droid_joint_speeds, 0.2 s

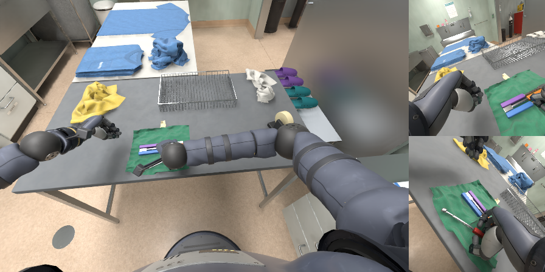R joints 58 10 -94 99 22 -74 76, 448 103 838, 0 1 -100, 92 38 0, 11, tips 18 28 106, 18 65 108, 6 43 74, -10 40 66, -22 39 60. L joints 26 72 -46 117 42 -33 59, 520 271 938, 19 -37 -91, -98 0 -20, 0, tips 14 -43 123, 22 -52 126, 4 -50 125, -13 -51 122, -27 -53 109. Torso joints 737. Base. Head -6 54. Camera 123 -7 1438, 58 -6 -81, -10 -99 0

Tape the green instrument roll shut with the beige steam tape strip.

[-0.01, 0.00, -0.01, -0.01, -0.01, 0.01, 0.00, 0.93, 0.000, 0.000, 0.000, 0.000, -0.010, 0.001, 0.000, 0.000, 0.000, 0.000, 0.000, 0.000, 0.000, 0.000, 0.000, 0.00, 0.00, 0.00, 0.00, 0.00, 0.00, 0.00, 1.00, 0.000, 0.000, 0.000, 0.000, 0.000, 0.000, 0.000, 0.000, 0.000, 0.000, 0.000, 0.000, 0.000, 0.000, 0.000, 0.000, 0.000, 0.000, 0.00, 0.00, 0.00]
